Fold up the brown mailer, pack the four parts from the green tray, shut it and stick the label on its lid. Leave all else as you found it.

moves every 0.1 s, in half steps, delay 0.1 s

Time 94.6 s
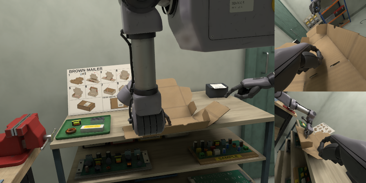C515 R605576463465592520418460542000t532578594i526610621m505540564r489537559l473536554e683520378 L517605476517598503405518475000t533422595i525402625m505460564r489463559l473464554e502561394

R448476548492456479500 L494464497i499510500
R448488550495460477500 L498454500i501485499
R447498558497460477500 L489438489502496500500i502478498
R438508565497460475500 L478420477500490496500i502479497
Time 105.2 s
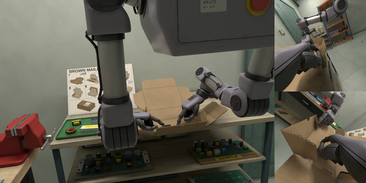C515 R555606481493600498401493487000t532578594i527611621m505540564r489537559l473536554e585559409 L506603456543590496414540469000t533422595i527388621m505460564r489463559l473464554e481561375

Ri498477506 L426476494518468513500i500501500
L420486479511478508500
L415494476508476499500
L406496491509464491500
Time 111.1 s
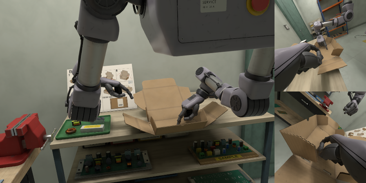C515 R555605482493600499401492488000t532578594i526609622m505540564r489537559l473536554e585559409 L472571475527595483407521470000t534421595i527387620m505461567r489463559l473464554e453550403

Lt519480484i503475482m500401544r495429558l493462550
Lt510482483m500395512r491395524l484423533
Ri498482504 Lt503489488r492414494l484422506
Lt499494494i501495494
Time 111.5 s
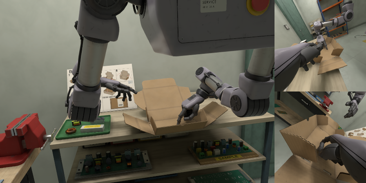C515 R555605482493600499401492488000t532578594i526609622m505540564r489537559l473536554e585559409 L472571475527595483407521470022t558400579i530361602m505364617r483382617l463412605e453550403

Lt498497497m500490491r499490492
Ri498482505 L504504499498500498500m500493492r499493493l498493493
Ri498483505 L544536517491504494500t501500499l499494494
L591574537482510489500
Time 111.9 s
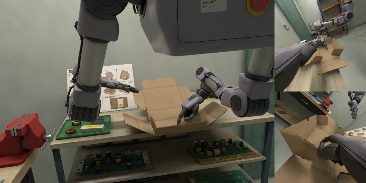C515 R555605482493600499401492488000t532578594i526609622m505540564r489537559l473536554e585559409 L472571475527595483407521470028t556396574i530358598m505349605r480359602l457382590e453550403

L615588543476514486500t501500500m500499499
L598580532476516486500t498500500
Ri498484504 L564564516478514486500
L538554506480512489500t499500500
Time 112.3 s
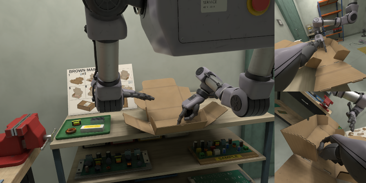C515 R556605482493600499401493488000t532578594i526610622m505540564r489537559l473536554e585559409 L494588483534587463407526475030t558397574i530357597m505347602r480355598l456378585e474546422

L517548493487508494500
Ri498483504 L507542481t499499500
L504530472t498499500
L505514470504498501500t500500501
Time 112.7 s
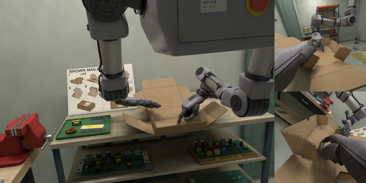C515 R556605482493600499401493488000t532578594i526610621m505540564r489537559l473536554e585559409 L498596482536582455407529478030t557397574i530357597m505347602r480355598l456378585e475542426

L510506465t499500500r500503503
L515506458504500501500l500501501
Ri499484504 L517510454506500501500r500502502l500501501
L518516452506500501500r500498497
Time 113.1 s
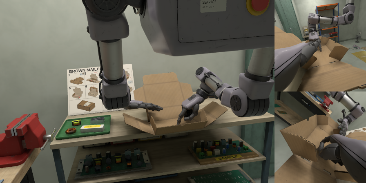C515 R555605482493600499401493488000t532578594i526609621m505540564r489537559l473536554e585559409 L500597477536583458407529478029t555396574i530357597m505347602r480358600l455377584e477548418

L515522456504500503500l500501500
L515526458502500502500l500501501
R506514491 L512526465500500502500l501502502
R506504491 L508524473500500502500l501503504
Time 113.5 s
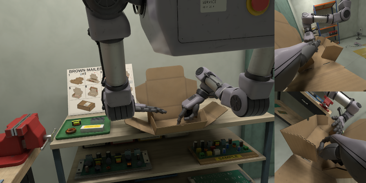C515 R555605482493600499401493488000t532578594i526610621m505540564r489537559l473536554e585559409 L503600469536586464407530480029t555396574i530357597m505347602r480356598l455376583e481554408

R506490491i499485504 L505520483
R505476493 Ll501504505
R505460497i499489502
R503446494502502498500i501504499 L500512490l501505506
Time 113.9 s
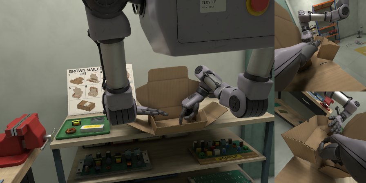C515 R556602481497600499401497488000t532578594i525596625m505540564r489537559l473536554e583559408 L504602467536588468407531481029t555396574i530357597m505347602r480356597l455377583e482555404

R517438472508522511500i501510498
R532438440514544527500i501513497 Ll501503504
R526462413520552540500i501510497 Ll501503504
R507490404527548547500
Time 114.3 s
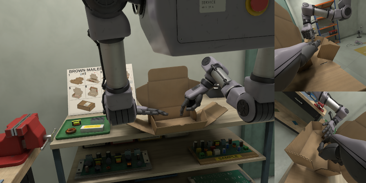C515 R560589474486599509401486508000t532578594i526606623m505540564r489537559l473536554e596561388 L504602467536588468407531481029t555396574i530357597m505347602r480356597l456378584e482556404

R482510398533544550500
R468520396535544550500
R464528407535538546500 Ll501503504
R467532426534532540500
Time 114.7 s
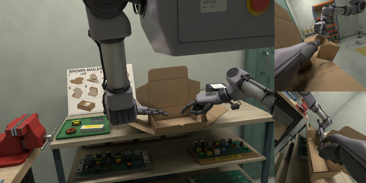C515 R555590457464587534416454527000t532578594i526610621m505540564r489537559l473536554e602554357 L504602467536588468407531481029t555396574i530357597m505347602r480356597l456378585e482555404

R469536438533526534500
R467544450530522529500
R468552460528520527500
R469556467528520527500
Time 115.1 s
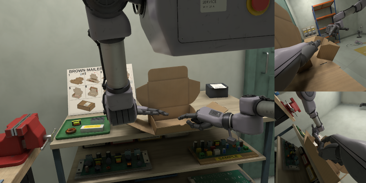C515 R548597445454565561436429528000t532578594i526610621m505540564r489537559l473536554e602544341 L504602467536588468407531481029t555396574i530357597m505347602r480356597l456378585e482555404

R468558487523516520500 Ll501503504
R461560514514510512500
R464544537
R477516541
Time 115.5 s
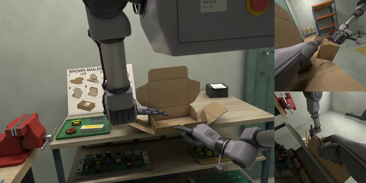C515 R541608443455548575450417523000t532578594i526610621m505540564r489537559l473536554e598550348 L504602467536588468407531481029t555396574i530357597m505347602r480356597l456377585e482555404

R490494537
R494484536 Ll501503503
R496488526
R498494512i500501500 Ll501503504
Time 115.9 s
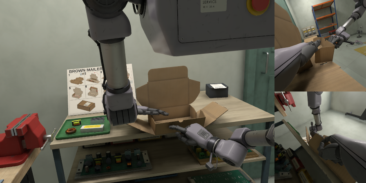C515 R537608451454547575450416522000t532578594i526610621m505540564r489537559l473536554e595553354 L504602467536588468407531482029t555396574i530357597m505347602r480356597l456378585e482555404

hold
hold
Ri500502499 Ll501503504
Ri500502499 Ll501504504
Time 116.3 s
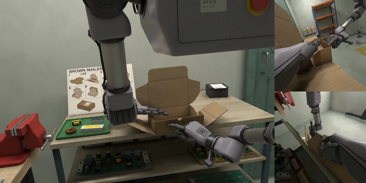C515 R537608453454547575450416522000t532578594i526609622m505540564r489537559l473536554e595553355 L505601467536588468407531482029t555396574i530357597m505347602r480356597l456377585e482555404

Ri500503499
L499522494500498500500
L504532501520494499500l501503503
L508536501527492496500
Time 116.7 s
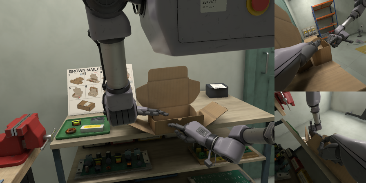C515 R537608453454547575450416522000t532578594i527611621m505540564r489537559l473536554e595553355 L505603468537589473407533483029t555396574i530357597m505347602r480356597l456379586e482556403

L508530499519494493500l501503503
R500500500i500501499 L510524500512496490500l501502503
L514522500510496489500t499500500
R509494483486498496500i500499500 L513522496505498493500
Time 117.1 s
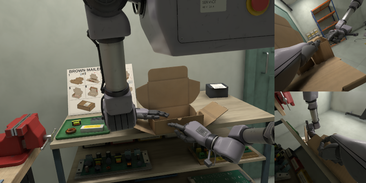C515 R537607453454547575450416522000t532578594i527612621m505540564r489537559l473536554e595553355 L507606470544590491410542486029t554396574i530357597m505347602r480356597l456380587e481558398

R525486459467494491500 L508520491t501500501l500501501
R543476448456492485500
R579464464457486479500
R613452490464478472500 Lt505502501l500500501
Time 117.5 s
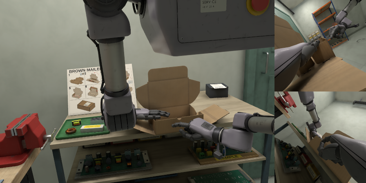C515 R543605446455566560443427538000t532578594i527611621m505540564r489537559l473536554e595548345 L508606471546588493412545486028t552395574i530357597m505347602r480356597l456379587e481558397

R637446508469472469500
R635448516470472471500 Ll500501501
R621450526472468471500 Lt504502500l500501501
R606452535476462470500 Ll500502502
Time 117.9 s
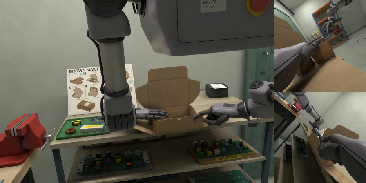C515 R570594447461586534422450538000t532578594i527611621m505540564r489537559l473536554e623542346 L508606471546589494412545486029t554396575i530357597m505347602r480356597l456377585e481558397

R598452548476456470500 Ll500502502
R599448564475448468500 Ll500501501
R589452565476454470500 Lt503501500
R553470539487474482500
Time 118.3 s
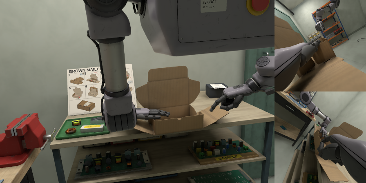C515 R593583459477597505403477512000t532578594i527611621m505540564r489537559l473536554e664524386 L508606472546589495412545487029t555396574i530357597m505347602r480356597l456379587e481558397

R514492504495492495500 Ll500500499
Lt503501500
Ll500500499
Lt505502500l500500499
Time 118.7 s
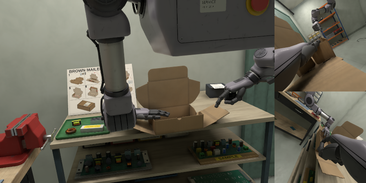C515 R594582460479598502403479509000t532578594i527611621m505540564r489537559l473536554e664523389 L508606471546589495412545487029t555396574i530357597m505347602r480356597l456378586e481558397

R501502496 Ll500500498
R501502494 Lt504502501l500499497
Ll500499497
Ll500499497
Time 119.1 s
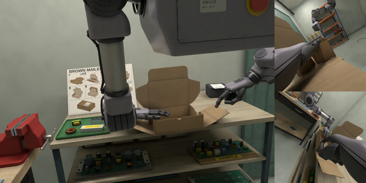C515 R595582460479598502403479509000t532578594i527611621m505540564r489537559l473536554e664523389 L508606471546589494412545487029t556396574i530357597m505347602r480356597l456377585e481558397

L502520488496500501500l500499496
Ll500498495
Ll500498495
Rt500500501 Ll500501499
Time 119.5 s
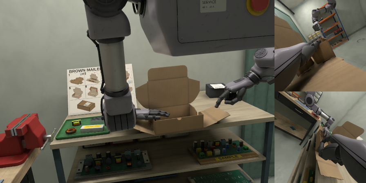C515 R595582460479598502403479509000t532578594i527611621m505540564r489537559l473536554e665523389 L508606471546588493412545486029t556396575i530357597m505347602r480356597l455376581e481558397

Rt500489513i500498501m500499508r500499503 Lt503501500l500501501
Rt496462529i500497503m500505534r501497519l501496510 Lt502501500
Rt489434530i499494503m500531555r499520554l500502536 Lt502501500l500500502
Rt485424517i500496503m500565551r496555560l494532553 Lt503501500l500501503
